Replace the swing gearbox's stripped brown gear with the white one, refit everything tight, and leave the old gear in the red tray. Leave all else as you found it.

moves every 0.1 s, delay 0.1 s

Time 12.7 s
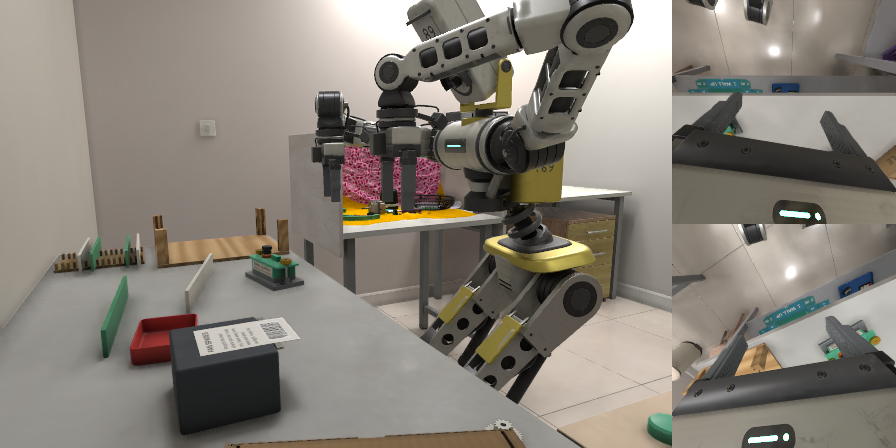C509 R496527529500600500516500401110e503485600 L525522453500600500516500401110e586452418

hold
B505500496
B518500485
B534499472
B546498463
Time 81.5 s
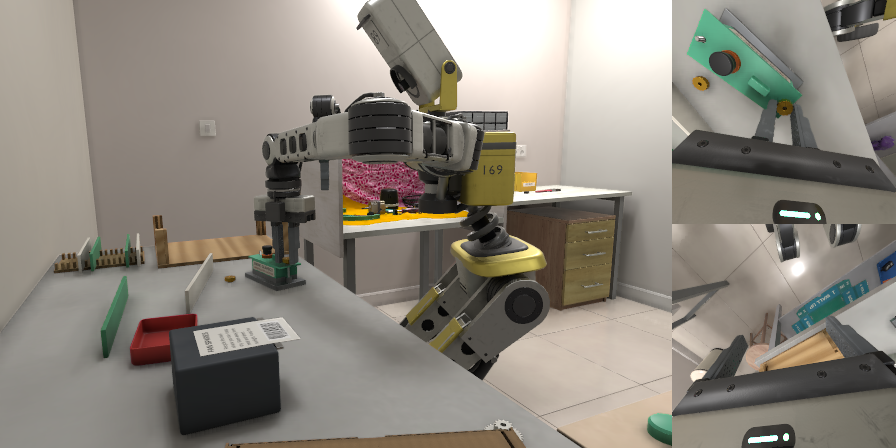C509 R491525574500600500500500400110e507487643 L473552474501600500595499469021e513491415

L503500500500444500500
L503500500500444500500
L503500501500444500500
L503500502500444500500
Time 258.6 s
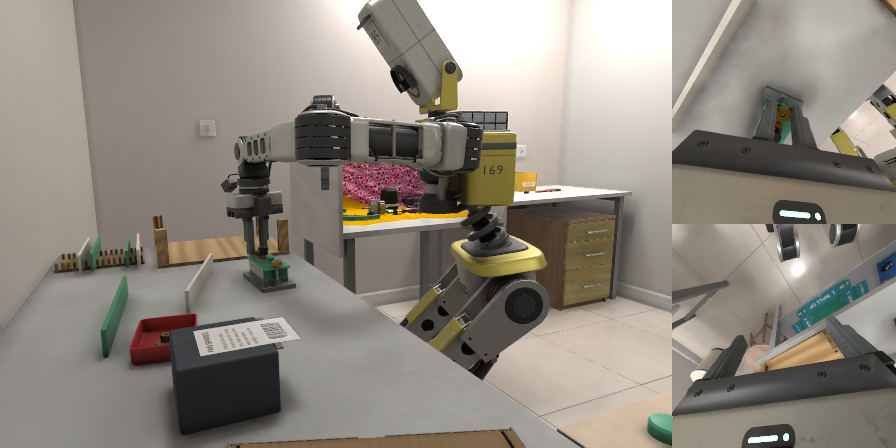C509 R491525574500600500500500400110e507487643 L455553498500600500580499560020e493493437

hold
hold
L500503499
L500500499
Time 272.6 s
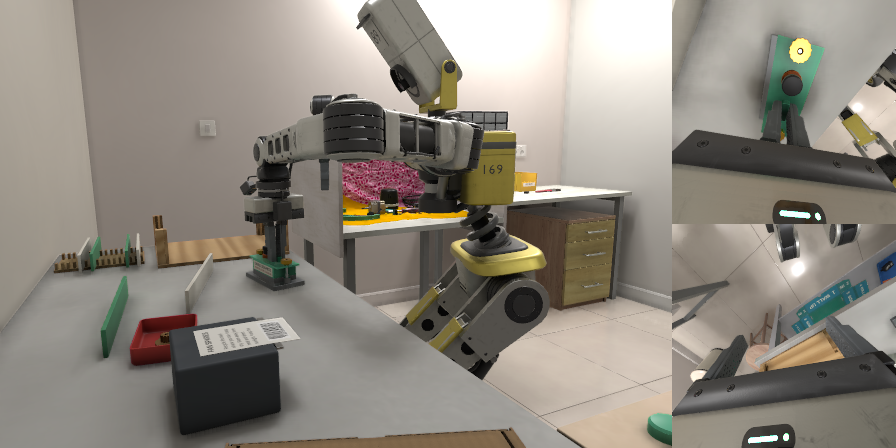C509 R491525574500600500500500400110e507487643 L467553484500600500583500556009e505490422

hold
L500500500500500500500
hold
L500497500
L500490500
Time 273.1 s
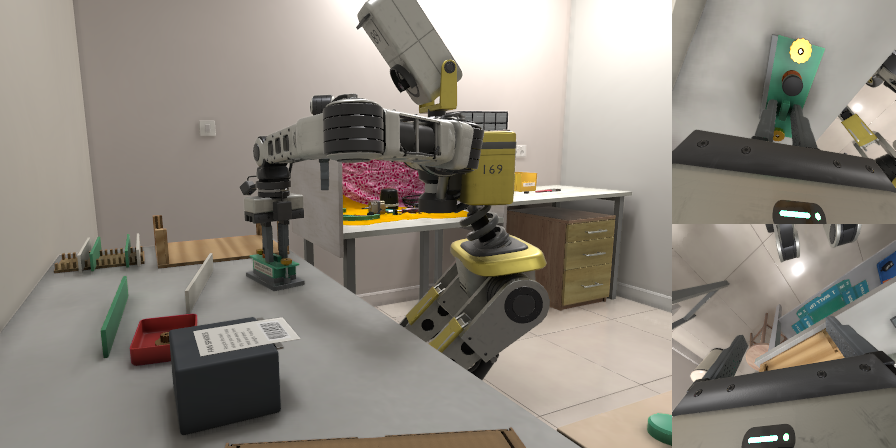C509 R491525574500600500500500400110e507487643 L467553484500600500583500556021e505490422

L500479500
L500467500
L500458500
L501455500
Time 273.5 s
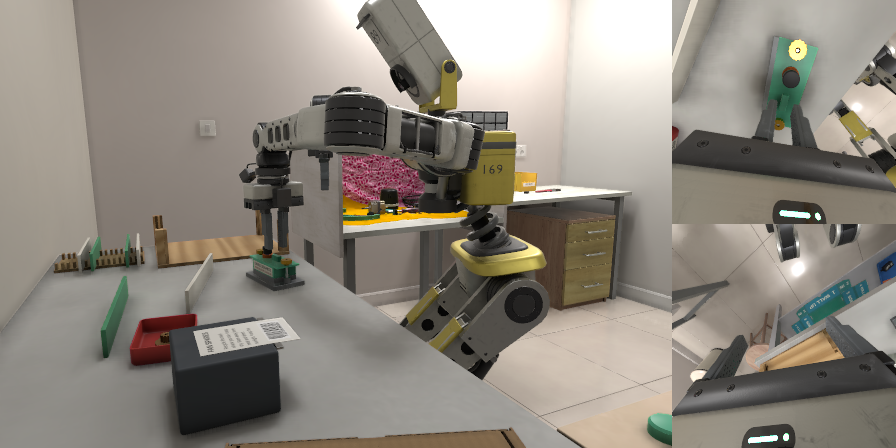C509 R491525574500600500500500400110e507487643 L467544484500600500583500557021e505487422

L510461497
L525470493e515488490
L533482490e520493485
L531493491e519497486
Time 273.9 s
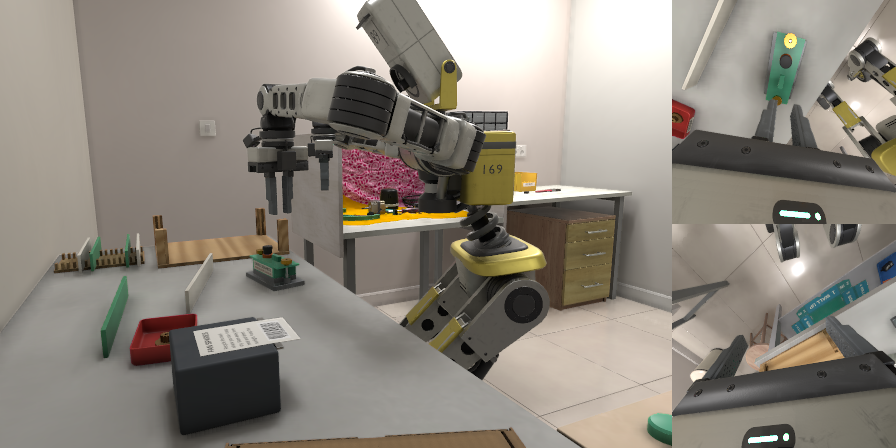C509 R491525574500600500500500400110e507487643 L472527482500600500583500556021e509481420

L522499494
hold
hold
hold
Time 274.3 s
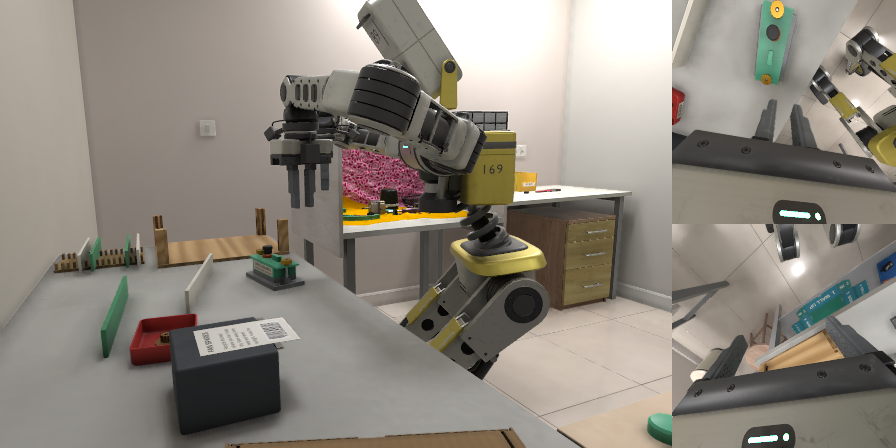C509 R491525574500600500500500400110e507487643 L482525480499600500583500556021e515480416

hold
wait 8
L501500500
hold
L500500500
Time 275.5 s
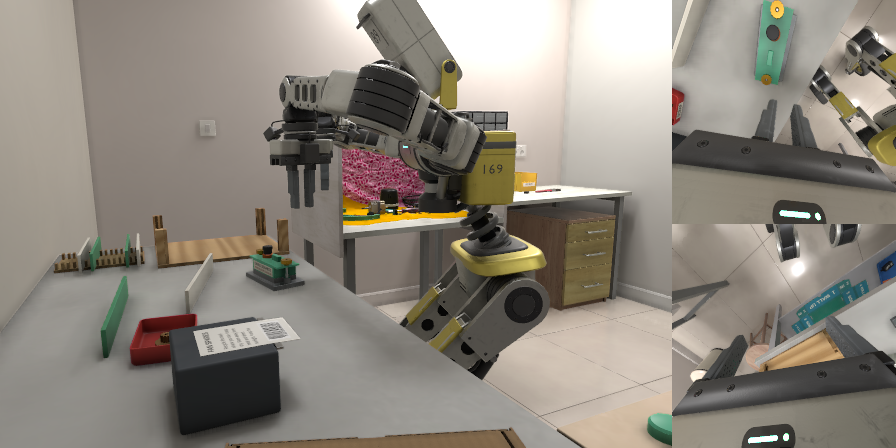C509 R491525574500600500500500400110e507487643 L481526480500600500583500556021e515480416

hold
hold
hold
hold
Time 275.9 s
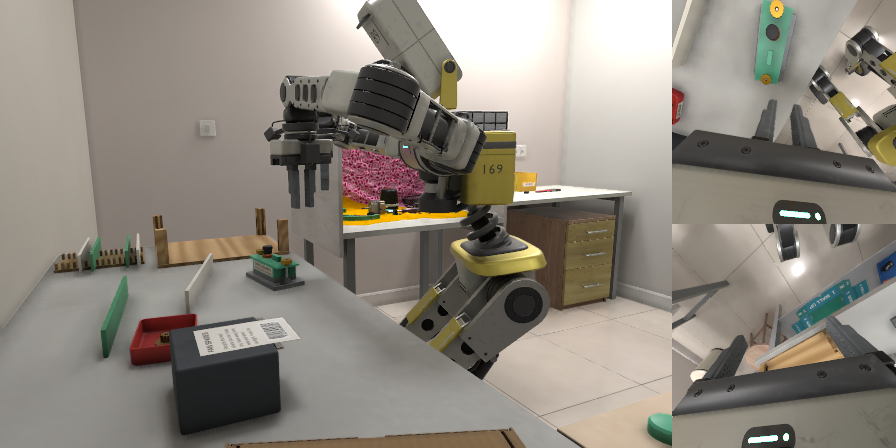C509 R491525574500600500500500400110e507487643 L482525480500600500583500556021e515480416

done
